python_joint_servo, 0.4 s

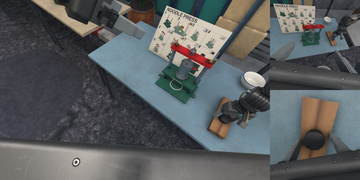R joints 88 69 -122 117 -60 -16 147, 358 -448 45, 0 0 -100, 22 98 0, 80. L joints 121 36 -70 138 -62 5 -30, 401 41 512, 38 -67 -64, -86 -50 1, 110. Torso joints 708. Base. Camera 118 4 669, 52 3 -85, 6 -100 0
right.servo_j([1.529, 1.199, -2.124, 2.043, -1.039, -0.271, 2.569])
right.gripper.move(0.080)
left.servo_j([2.119, 0.624, -1.222, 2.402, -1.088, 0.088, -0.518])
left.gripper.move(0.110)
torso.move(0.708)
base.move(0.000, 0.000, 0.000)

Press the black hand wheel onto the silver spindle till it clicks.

right.servo_j([1.527, 1.200, -2.123, 2.041, -1.038, -0.271, 2.572])
right.gripper.move(0.040)
